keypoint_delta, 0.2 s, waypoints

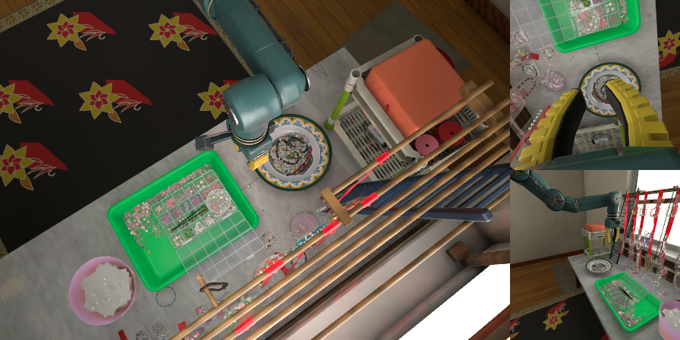R -1 753 257, -1 100 0, -55 0 84, 27. Base. Camera 1048, 2 96 28, 100 -2 0

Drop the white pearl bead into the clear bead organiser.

R500522500498500504502500496 B500500500
